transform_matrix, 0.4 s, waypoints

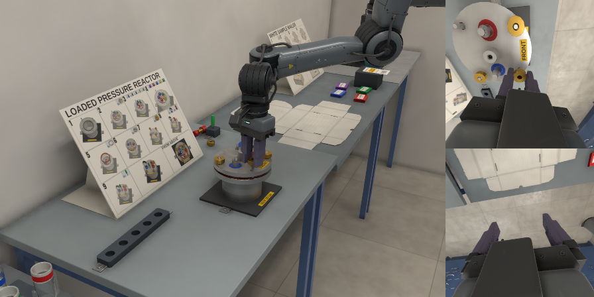R 200 -270 1099, 0 0 -100, 0 -100 0, 94. L 321 447 960, 0 0 -100, -96 28 0, 27. Base. Camera -114 1453 1510, 41 -80 -43, -89 -46 1
right matrix: 1.000 0.000 0.000 0.200 0.000 -1.000 0.000 -0.270 0.000 0.000 -1.000 1.099; gripper: 0.094
left matrix: -0.283 -0.959 -0.001 0.321 -0.959 0.283 0.003 0.447 -0.002 0.001 -1.000 0.960; gripper: 0.027
base: 0.000 0.000 0.000

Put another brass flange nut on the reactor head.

left matrix: -0.284 -0.959 0.000 0.321 -0.959 0.284 0.004 0.446 -0.004 0.001 -1.000 0.947; gripper: 0.000
